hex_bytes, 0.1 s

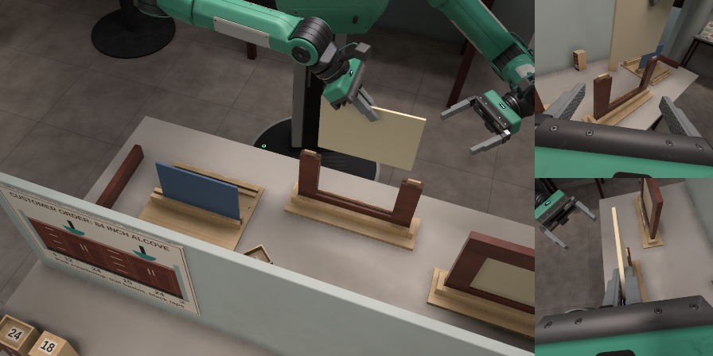R 213 792 794, 66 70 -26, -36 0 -93, 6. L 438 905 843, -91 24 -35, -36 0 93, 110. Base. Camera 1177, -1 79 62, 100 1 0

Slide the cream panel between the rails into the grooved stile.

7A280983480283F804FF1802800809800800800005800800800
